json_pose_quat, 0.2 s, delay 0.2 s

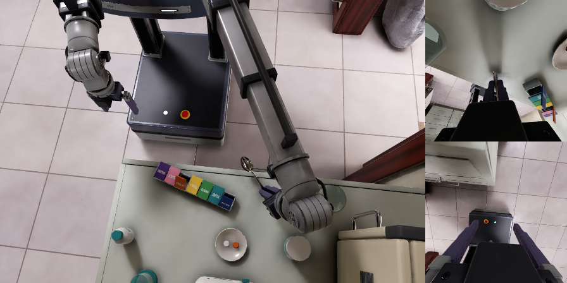R 442 -36 8, 0 0 -100, 0 -100 0, 80. L 644 402 26, -29 -25 -92, 65 -76 0, 7. Camera 783 317 831, -31 -8 -95, -11 99 -5
{"right": {"position": [0.442, -0.036, 0.008], "rotation": [0.001, 1.000, 0.000, 0.000], "gripper": 0.080}, "left": {"position": [0.644, 0.402, 0.026], "rotation": [0.068, 0.919, 0.340, -0.185], "gripper": 0.007}}

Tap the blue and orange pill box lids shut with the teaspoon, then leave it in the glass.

{"left": {"position": [0.627, 0.379, 0.032], "rotation": [0.112, 0.850, 0.476, -0.198], "gripper": 0.000}}
